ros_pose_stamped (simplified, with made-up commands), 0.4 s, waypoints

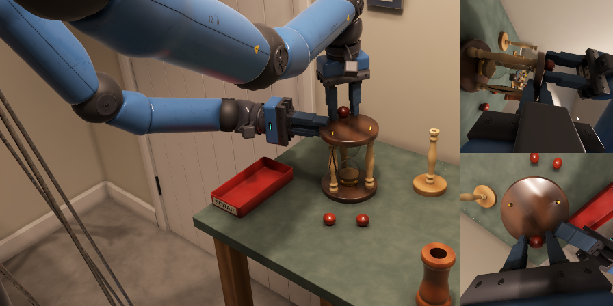R 658 -8 168, 0 0 -100, -90 44 0, 37. L 609 4 146, 45 -89 0, 0 0 100, 13. Base. Camera -96 -718 718, 46 72 -52, 79 -60 -12
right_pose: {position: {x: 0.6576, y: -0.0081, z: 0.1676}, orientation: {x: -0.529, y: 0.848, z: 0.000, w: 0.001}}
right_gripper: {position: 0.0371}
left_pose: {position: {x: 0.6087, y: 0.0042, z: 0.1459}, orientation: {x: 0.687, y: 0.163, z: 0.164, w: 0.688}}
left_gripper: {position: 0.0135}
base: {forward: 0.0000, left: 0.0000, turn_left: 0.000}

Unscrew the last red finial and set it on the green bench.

right_pose: {position: {x: 0.6579, y: -0.0081, z: 0.1671}, orientation: {x: -0.529, y: 0.848, z: 0.000, w: 0.002}}
right_gripper: {position: 0.0001}
left_pose: {position: {x: 0.6089, y: 0.0042, z: 0.1456}, orientation: {x: 0.687, y: 0.164, z: 0.164, w: 0.688}}
left_gripper: {position: 0.0005}
base: {forward: 0.0001, left: 0.0001, turn_left: 0.000}
